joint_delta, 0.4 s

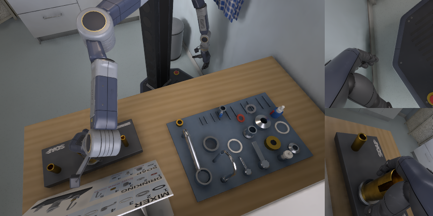R joints 78 79 -106 32 65 -91 121, 232 -745 873, 0 0 -100, -95 -30 0, 67, tips 15 6 125, 21 88 126, 4 88 126, -13 88 122, -28 91 108. L joints -13 -19 14 37 23 -12 -23, 82 239 436, -49 0 -87, -87 0 49, 96, tips 15 12 123, 21 -106 124, 4 -106 125, -13 -107 122, -28 -104 102. Torso joints 605. Base. Camera 543 -718 1505, -33 38 -86, 76 65 0

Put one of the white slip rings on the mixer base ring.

R508513506517500486500501t500499500i500500500m500500500r500501500l500500501 L499500500500501500500500 B500500500
